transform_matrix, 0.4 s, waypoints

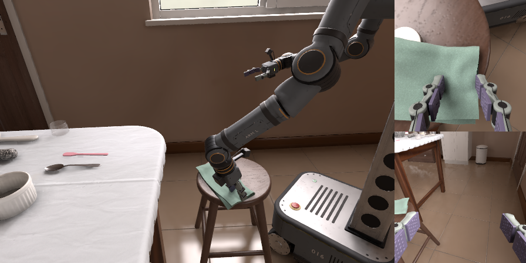R 548 -95 718, 46 85 -26, 87 -48 -5, 106. L 255 419 476, -8 -40 -91, -98 21 0, 46. Camera -100 970 1054, 62 -63 -46, -73 -68 -4
right matrix: 0.171 0.873 0.456 0.548 0.205 -0.484 0.850 -0.095 0.964 -0.052 -0.262 0.718; gripper: 0.106
left matrix: -0.190 -0.978 -0.083 0.255 -0.893 0.207 -0.399 0.419 0.407 -0.001 -0.913 0.476; gripper: 0.046

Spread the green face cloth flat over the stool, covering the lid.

right matrix: 0.170 0.873 0.456 0.548 0.205 -0.484 0.850 -0.095 0.964 -0.051 -0.262 0.718
left matrix: -0.189 -0.978 -0.086 0.253 -0.893 0.207 -0.399 0.420 0.408 0.001 -0.913 0.479
